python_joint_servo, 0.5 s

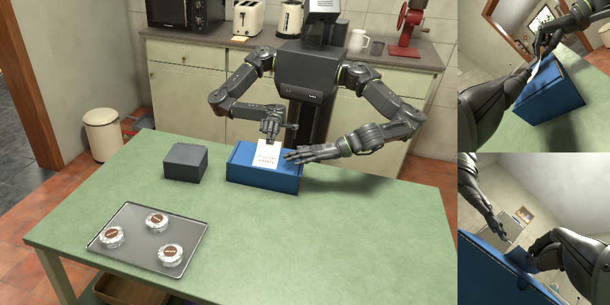R joints 63 19 -76 108 -29 -70 81, 598 51 108, 87 18 -47, 46 9 88, 0, tips 13 36 104, 20 44 105, 5 44 105, -9 36 47, -18 35 43. L joints 74 50 -64 79 116 -57 -46, 614 190 66, 16 -33 -93, -42 83 -37, 23, tips 46 -87 62, 22 -118 85, 3 -129 86, -15 -122 82, -33 -101 74. Torso joints 571. Base. Camera 1469 363 697, -73 -39 -57, -48 88 2
right.servo_j([1.100, 0.336, -1.327, 1.880, -0.507, -1.224, 1.417])
right.gripper.move(0.000)
right.move_thumb(0.013, 0.036, 0.104)
right.move_index(0.020, 0.044, 0.105)
right.move_middle(0.005, 0.044, 0.105)
right.move_ring(-0.009, 0.036, 0.047)
right.move_little(-0.018, 0.035, 0.043)
left.servo_j([1.295, 0.877, -1.109, 1.382, 2.029, -0.987, -0.808])
left.gripper.move(0.023)
left.move_thumb(0.046, -0.087, 0.062)
left.move_index(0.022, -0.118, 0.085)
left.move_middle(0.003, -0.129, 0.086)
left.move_ring(-0.015, -0.122, 0.082)
left.move_little(-0.033, -0.101, 0.074)
torso.move(0.571)
base.move(0.000, 0.000, 0.000)

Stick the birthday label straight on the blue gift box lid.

right.servo_j([1.099, 0.324, -1.327, 1.873, -0.510, -1.240, 1.411])
right.move_thumb(0.015, 0.052, 0.097)
right.move_index(0.018, 0.035, 0.100)
right.move_middle(0.004, 0.035, 0.100)
left.servo_j([1.315, 0.852, -1.126, 1.370, 2.001, -0.992, -0.785])
left.move_index(0.022, -0.120, 0.081)
left.move_ring(-0.014, -0.122, 0.082)
left.move_little(-0.034, -0.103, 0.072)
